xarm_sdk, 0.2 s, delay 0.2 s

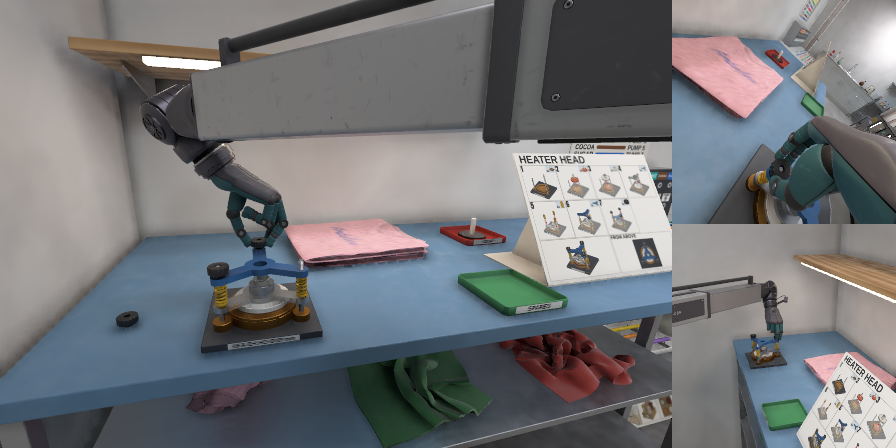R 615 458 116, 0 0 -100, 10 -99 0, 20, tips 15 29 122, 23 64 122, 6 65 122, -8 29 65, -17 31 57. Base. Camera 72 425 291, 95 -18 -26, -18 -98 2
arm.set_servo_cartesian([615.1, 457.7, 116.2, -179.8, 0.0, 5.7])
arm.set_gripper_position(184)
arm.move_thumb(14.7, 29.3, 121.5)
arm.move_index(23.3, 63.5, 122.2)
arm.move_middle(6.1, 65.2, 122.4)
arm.move_ring(-7.7, 28.6, 64.6)
arm.move_little(-16.8, 31.2, 56.6)
base.move(0.0, 0.0, 0.0)

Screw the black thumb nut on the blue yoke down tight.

arm.set_servo_cartesian([614.8, 457.3, 116.9, -179.8, 0.0, 6.8])
arm.set_gripper_position(199)
arm.move_thumb(14.8, 28.3, 121.6)
arm.move_index(23.5, 64.8, 122.6)
arm.move_middle(6.1, 66.2, 122.4)
arm.move_ring(-7.6, 28.6, 65.5)
arm.move_little(-16.3, 31.3, 57.2)
